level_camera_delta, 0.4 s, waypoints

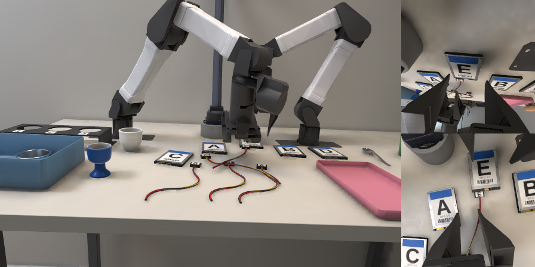R 108 182 752, 5 91 41, 100 -4 -2, 40. L 179 184 857, -16 84 -51, 96 1 -28, 75. Camera 224, 1 23 97, 100 -4 0

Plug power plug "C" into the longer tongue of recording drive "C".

R433504442496482504500 L474504376488496503500
